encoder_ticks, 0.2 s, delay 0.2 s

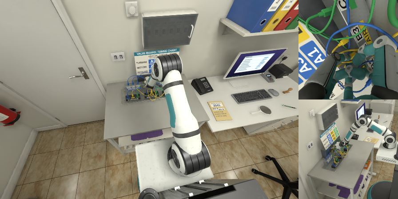R joints -4 52 97 30 -25 -120, 799 5 966, 79 -15 -60, 6 98 -17, 13, tips 0 -3 143, 26 -8 108, 16 21 108, -7 12 147, 20 7 93. Torso joints 795. Base. Camera 15 173 1732, 58 -12 -81, -20 -98 0
1998,2644,3153,2389,1766,678,13,0,-3,143,26,-8,108,16,21,108,-7,12,147,20,7,93,795,0,0,2048

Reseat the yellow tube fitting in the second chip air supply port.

1986,2658,3142,2448,1754,646,10,0,10,133,26,-8,109,16,22,108,1,-2,138,20,7,94,794,0,0,2048
